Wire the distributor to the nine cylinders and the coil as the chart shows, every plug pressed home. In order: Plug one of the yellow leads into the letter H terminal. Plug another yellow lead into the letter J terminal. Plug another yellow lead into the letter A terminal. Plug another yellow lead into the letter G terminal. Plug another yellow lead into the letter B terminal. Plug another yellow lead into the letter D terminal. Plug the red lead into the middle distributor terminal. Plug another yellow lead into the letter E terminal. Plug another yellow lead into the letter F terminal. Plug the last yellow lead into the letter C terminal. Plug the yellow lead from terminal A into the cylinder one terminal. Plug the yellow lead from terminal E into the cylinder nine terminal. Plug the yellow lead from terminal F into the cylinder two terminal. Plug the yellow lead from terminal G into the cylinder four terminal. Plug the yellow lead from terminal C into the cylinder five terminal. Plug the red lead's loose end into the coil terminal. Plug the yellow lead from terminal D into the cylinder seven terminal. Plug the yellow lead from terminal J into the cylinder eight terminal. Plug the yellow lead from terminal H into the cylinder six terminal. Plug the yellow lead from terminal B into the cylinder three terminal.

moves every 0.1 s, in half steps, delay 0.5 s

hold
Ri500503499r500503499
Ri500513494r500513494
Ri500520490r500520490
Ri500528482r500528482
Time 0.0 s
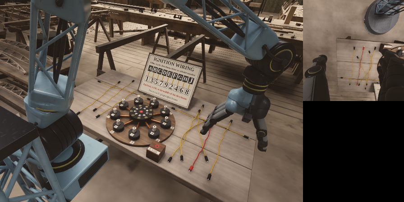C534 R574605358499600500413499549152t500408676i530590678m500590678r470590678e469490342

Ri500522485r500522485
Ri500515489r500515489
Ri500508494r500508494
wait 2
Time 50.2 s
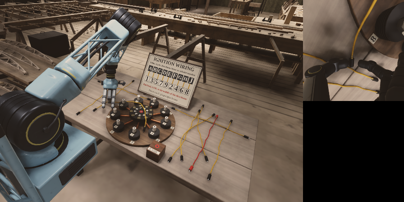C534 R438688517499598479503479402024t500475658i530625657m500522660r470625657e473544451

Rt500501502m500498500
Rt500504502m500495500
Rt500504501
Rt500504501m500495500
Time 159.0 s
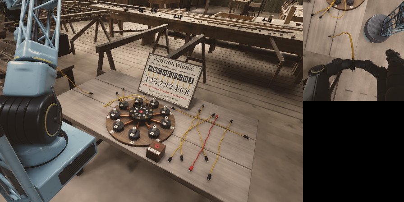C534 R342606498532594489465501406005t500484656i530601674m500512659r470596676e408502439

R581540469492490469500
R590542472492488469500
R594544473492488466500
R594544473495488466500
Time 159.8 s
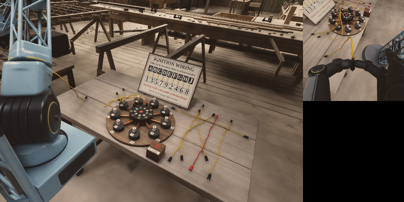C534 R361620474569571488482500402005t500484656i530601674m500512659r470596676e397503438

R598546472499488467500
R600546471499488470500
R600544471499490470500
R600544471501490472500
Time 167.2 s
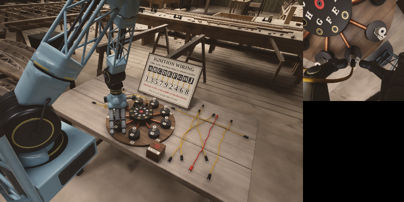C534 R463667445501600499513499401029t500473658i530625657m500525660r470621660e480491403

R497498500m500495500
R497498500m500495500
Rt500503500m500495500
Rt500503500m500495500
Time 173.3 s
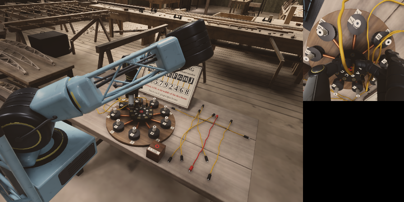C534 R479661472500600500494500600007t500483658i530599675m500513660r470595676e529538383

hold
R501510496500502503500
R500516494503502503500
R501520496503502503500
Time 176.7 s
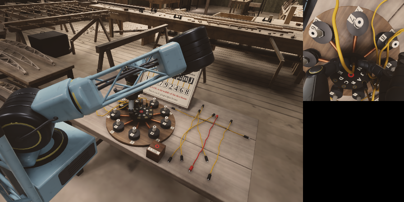C534 R479668472498600503494497600020t500477659i530625657m500520661r470625657e531543383

Rt500503500m500496500
Rt500504500m500495500
Rt500504500m500494500
Rt500504500m500494500
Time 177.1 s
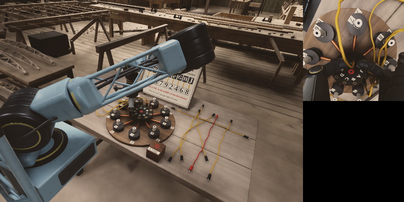C534 R479665472498600503495497600018t500478658i530625657m500519660r470624657e531540382

R500500500t500504500m500494500
Rt500504500m500494500
Rt500504499m500499499
Rt500504500
Rt500502500
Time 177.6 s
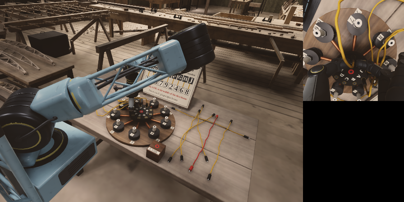C534 R479665472498600503495497600011t500481658i530625657m500515661r470624657e531540382

Rt500505496i500497503m500488493r500497502
R500504500t500511492i500493506m500478486r500493506
R500506500t500515489m500471480r500493506
R500508500i500492506r500492506
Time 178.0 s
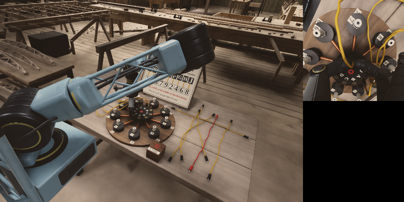C534 R479665472498600503495497600004t500485658i530625657m500511661r470624657e531540382

R500512500i500492506r500492506
R500516500i500492506r500492506
R500518500i500492505r500492505
R500522500i500492505r500492505
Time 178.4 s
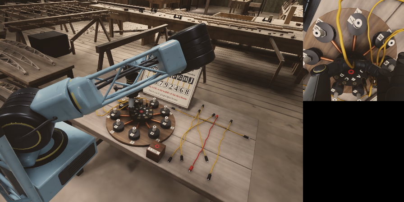C534 R479665472498600503495497600002t500486657i530623659m500511660r470622659e531541382

R500524500i500492505m500472482r500492505
Ri500492505r500492505
Ri500492504r500492504
hold
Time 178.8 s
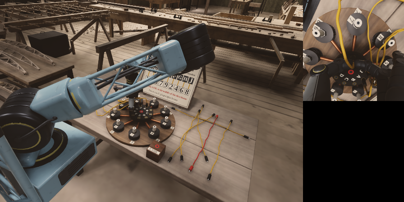C534 R479665472498600503495497600002t500486657i530613666m500511659r470612667e531541382

hold
R501510499i500496501r500497501e506512497
R500502500
R499500499
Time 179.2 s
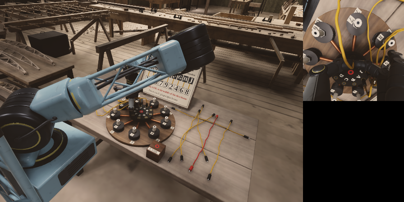C534 R479665472498600504495496600002t500486656i530604672m500511659r470603673e531541382

hold
hold
hold
Rt500510493i500508497m500481487r500507497
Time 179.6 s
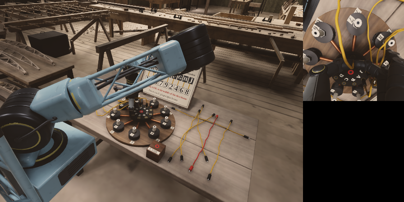C534 R479665472498600503495496600002t500486656i530597675m500511659r470597675e531541382

Rt500499498i500516491m500498496r500520489
Rt500491501i500522487m500510500r500522486
Rt500489501m500513500r500520486
Rt500489502i500513491m500514501r500514489
Rt500495501i500510492m500511501
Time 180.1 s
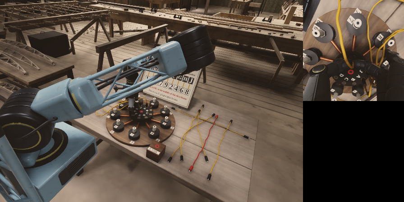C534 R479665472498600503495497600001t500486657i530594676m500510660r470595676e531541382

R501500501m500508501
Rt500501500
R507494502t500501500m500503501
R513486502
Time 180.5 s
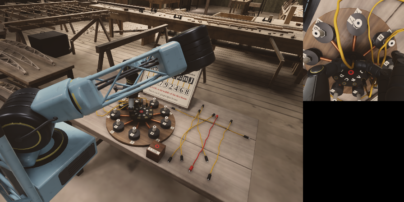C534 R478665472498600503495497600013t500480657i530615665m500516659r470616664e531542382

R518478502m500500501
R521470502
R524456502m500499501
R523446500m500498500
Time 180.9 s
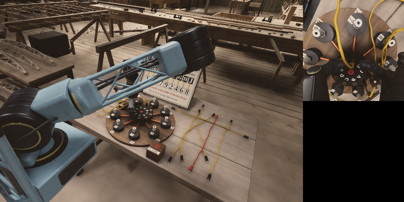C534 R479665472498600503495497600027t500475658i530624657m500525660r470625657e531542382

R513448499m500497500
R504452499m500497499
R501448499
R503442497500504500500
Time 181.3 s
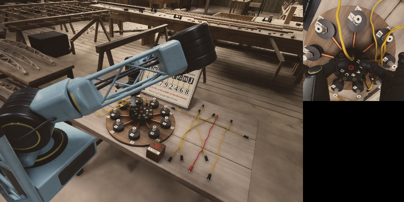C534 R481662472498600503494497600027t500476658i530624657m500526660r470625657e531539379

R507438490500514500500
R512440483500524500500
R518448472500538500500
R526458464500550500500
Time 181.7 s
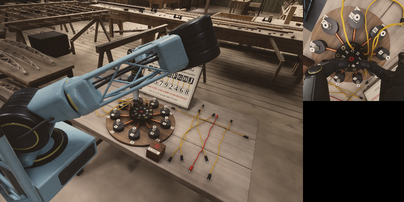C534 R485650472498600503495497600024t500476658i530624657m500523661r470625657e530533374

R532472458500558500500
R533484454499564501500
R536494448500566500500
R538500447500566500500
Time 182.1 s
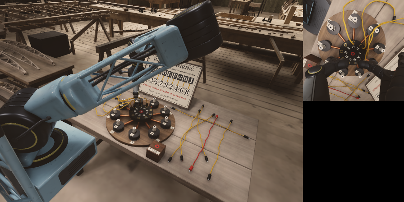C534 R487637470498600504504496600024t500476658i530624657m500522660r470625657e527525368

R539506446500566500500
R539512446499566499500
R539518446499566499500
R539520443499566499500
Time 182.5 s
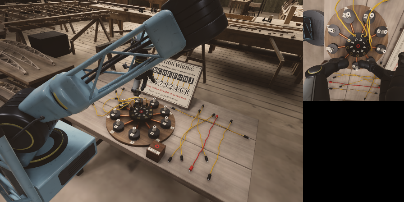C534 R493631462500600504545496589024t500476658i530624657m500522660r470625657e522515358

R539524443500566500500
R541526444501566499500
R539528446500566497500
R539530446499566499500
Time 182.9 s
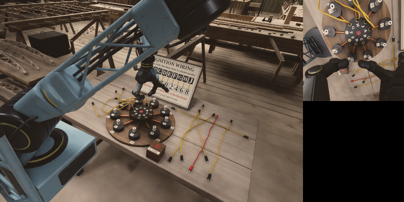C534 R501632450503600503582496557024t500476658i530624657m500522660r470625657e517506348

R539534446499566499500
R538536447499566499500
R536538448499564499500
R535540450499564499500
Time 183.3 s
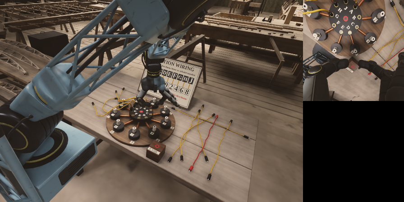C534 R510637438504600502599496510024t500476658i530624657m500522660r470625657e512500343

R533544451499564499500
R533546454499564499500
R530546460499560499500
R525546465500554497500
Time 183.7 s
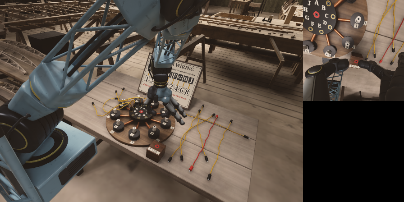C534 R518644426505600498592495461024t500476658i530624657m500522660r470625657e509497342

R519546471499546499500
R515546478500538500500
R510544485500526500500
R507542490499516499500
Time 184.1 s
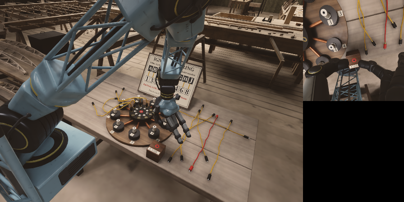C534 R525654415503600495563494423024t500476658i530624657m500522660r470625657e510498343

R503538494499508499500
R501534499
R500526500
R500518500
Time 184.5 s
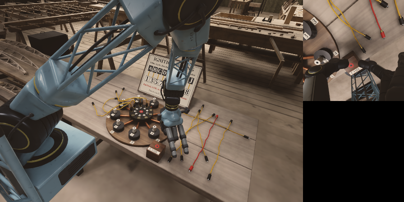C534 R530664409501600494532494405024t500476658i530624657m500522660r470625657e514502345

R500510500
R500504500
R499502501
hold
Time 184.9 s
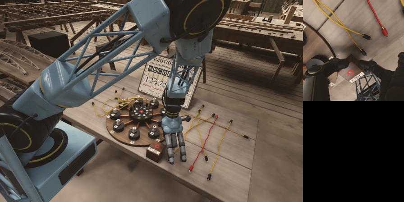C534 R531672407501600494524494403024t500476658i530624657m500522660r470625657e518507349

hold
hold
R499512499
R496526499
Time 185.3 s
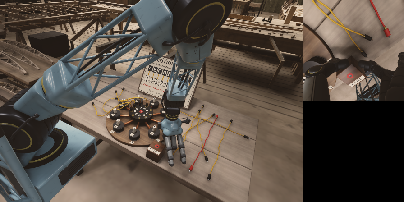C534 R531675407501600493524493403024t500476658i530624657m500522660r470625657e519509350

R492536497
R490540496
R493538498
R497536500
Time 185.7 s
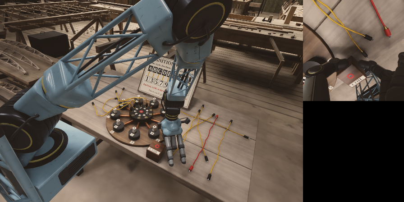C534 R531675407501600494524493403024t500476658i530624657m500522660r470625657e519509350

R500530500501500499500
R501524499
R507514496
R514506492
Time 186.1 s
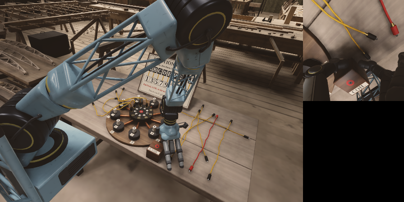C534 R529683407501600494525493403024t500476658i530624657m500522660r470625657e522513354

R523502486
R526502484
R527504485
R527506485m500501502
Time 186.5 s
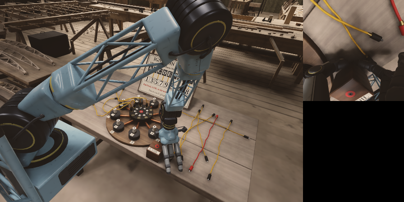C534 R529689407501600494525494403024t500476658i530624657m500522660r470625657e524517357

R524506485m500502504
R520506489501500501500m500504505
R510500496m500506506
R501494501m500507507
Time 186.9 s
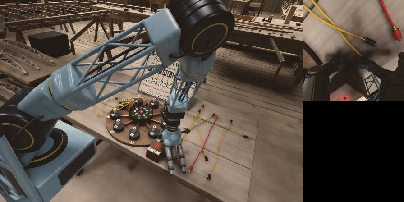C534 R534689404502600493524493403022t500476658i530624657m500521658r470625657e525518355

R497482503m500508507
R496468501
R497466500m500501499
R500472497500498500500m500498497
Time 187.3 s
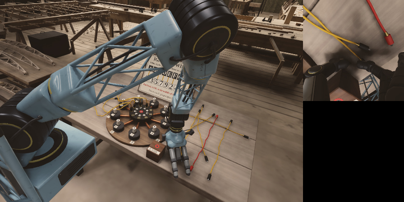C534 R537689402502600493524493403018t500476658i530624657m500517656r470625657e526518351

R506474494500492500500m500497497
R507470487500484500500m500498498
R512468478497476500500
R518466472497470500500
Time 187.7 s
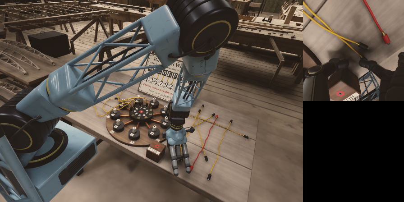C534 R537684402502600494524494403026t500476658i530624657m500525664r470625657e524516349

R520472472497470500500
R518480472497472500500
R513492479499478499500
R509500489499486499500
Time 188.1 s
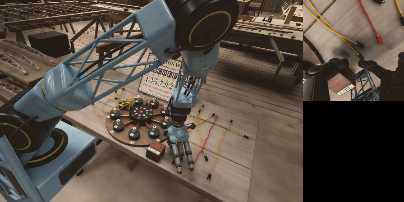C534 R538678400502600494532493406024t500476658i530624657m500523660r470625657e521511345

R504504496500492500500
R501508499500496500500
R501512499
R500514500
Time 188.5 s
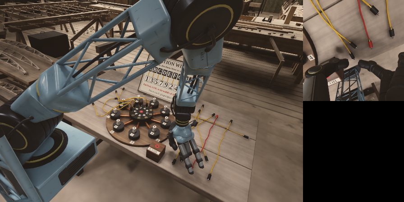C534 R542672394504600492552491415024t500476658i530624657m500522660r470625657e518508338

R500512500
R499508499
hold
hold
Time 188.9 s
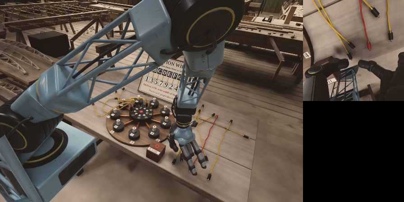C534 R543674393505600493556491418024t500476658i530624657m500522660r470625657e519509336

hold
R499508501500502500500
R496518501500504500500
R490528504499510501500
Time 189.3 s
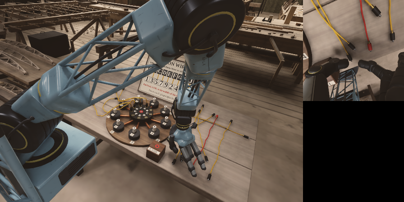C534 R543676393505600493556491418024t500476658i530624657m500522660r470625657e520510337

R486534508499516501500
R487534507500514500500
R490530504500508500500
R496530499
R499530501
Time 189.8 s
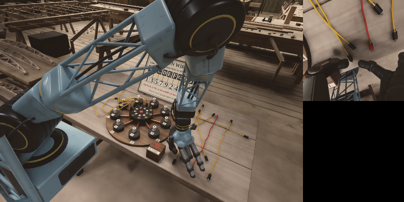C534 R543678393505600493555491417024t500476658i530624657m500522660r470625657e521511338

R499528501
R500520500
hold
hold
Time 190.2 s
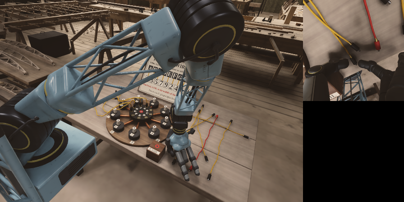C534 R540685394503600491547491412024t500476658i530624657m500522660r470625657e524516343

Rm500498500
R501504499t500503501m500495500
hold
Rt500503501m500495500
